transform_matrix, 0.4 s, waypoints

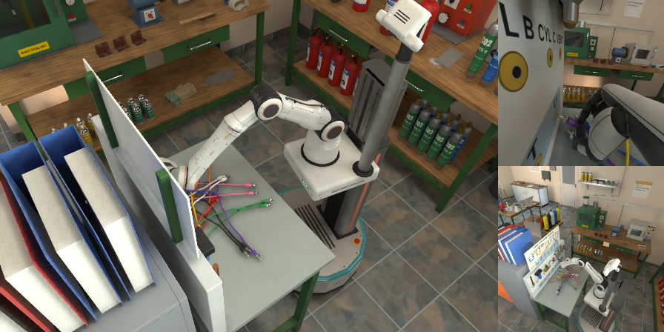R 799 -173 35, 50 -20 -84, -8 -98 18, 0, tips 24 55 156, 28 75 157, 9 64 89, -15 62 79, -31 59 72. Base. Camera 831 953 1409, -26 -58 -77, -92 39 1
matrix: 0.863 -0.076 0.499 0.799 0.027 -0.980 -0.196 -0.173 0.504 0.183 -0.844 0.035; gripper: 0.000; thumb: 0.024 0.055 0.156; index: 0.028 0.075 0.157; middle: 0.009 0.064 0.089; ring: -0.015 0.062 0.079; little: -0.031 0.059 0.072
base: 0.000 0.000 0.000

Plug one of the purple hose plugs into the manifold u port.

matrix: 0.863 -0.076 0.499 0.803 0.027 -0.980 -0.196 -0.171 0.504 0.183 -0.844 0.044; thumb: 0.025 0.065 0.151; index: 0.028 0.067 0.153; ring: -0.014 0.062 0.078; little: -0.031 0.060 0.072
